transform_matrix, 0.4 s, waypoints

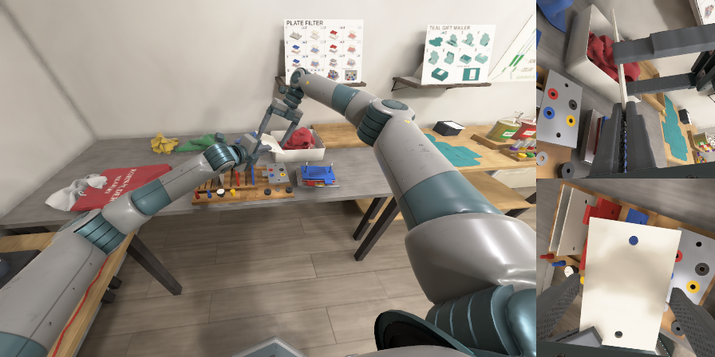R 794 -256 223, 3 45 -89, 1 -89 -45, 110. L 726 -220 230, 57 -74 -35, -4 -45 89, 3. Base. Head -18 41. Camera 137 -28 612, 72 -24 -66, -31 -95 0
right matrix: 0.999 0.006 0.033 0.794 -0.009 -0.891 0.455 -0.256 0.032 -0.455 -0.890 0.223; gripper: 0.110
left matrix: 0.819 -0.039 0.573 0.726 0.496 -0.453 -0.741 -0.220 0.289 0.891 -0.352 0.230; gripper: 0.003
base: 0.000 0.000 0.000
head: -0.319 0.712

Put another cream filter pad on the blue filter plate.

right matrix: 0.999 0.006 0.033 0.794 -0.010 -0.890 0.455 -0.256 0.032 -0.455 -0.890 0.222; gripper: 0.089
left matrix: 0.819 -0.040 0.573 0.726 0.496 -0.453 -0.741 -0.220 0.289 0.890 -0.351 0.229; gripper: 0.034
